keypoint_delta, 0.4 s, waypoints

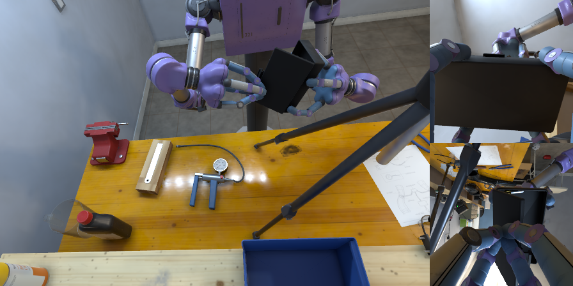R 57 516 499, 92 40 0, 26 -61 75, 0, tips 0 -9 180, 12 1 180, 0 11 180, -13 1 180. L 173 537 545, -91 -38 -16, -38 63 68, 142, tips 0 83 179, 78 10 180, -4 -79 180, -81 -8 179. Camera 895, -11 84 54, 99 14 0

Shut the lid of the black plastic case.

R521515541500492468505488474t500505497i493501496m500493496r507501496 L503483509501511448505526481t499481499i471488497m508531497r533506497
